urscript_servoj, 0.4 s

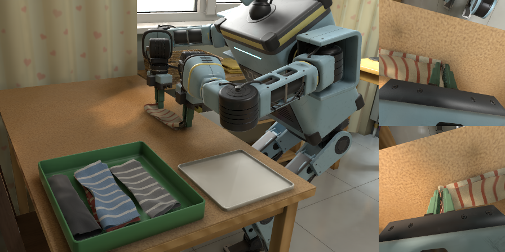R joints 110 49 -79 125 82 -91 -112, 425 -178 15, 0 7 -100, -13 99 7, 10. L joints 112 18 -84 117 78 -93 -75, 391 5 14, 1 -8 -100, -13 99 -8, 10. Torso joints 283. Base. Camera 871 1068 506, -38 -83 -40, -92 40 5
servoj([1.9132, 0.8469, -1.3872, 2.1845, 1.4382, -1.5882, -1.9569]) # right
rq_move(233) # right
servoj([1.9484, 0.3192, -1.4642, 2.0495, 1.3699, -1.6221, -1.3025]) # left
rq_move(232) # left
set_torso([0.283])
set_base([0.000, 0.000, 0.0000])

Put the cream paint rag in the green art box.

servoj([1.9103, 0.8369, -1.3891, 2.1847, 1.4352, -1.5867, -1.9488]) # right
rq_move(252) # right
servoj([1.9479, 0.3016, -1.4669, 2.0299, 1.3717, -1.6234, -1.3038]) # left
rq_move(252) # left
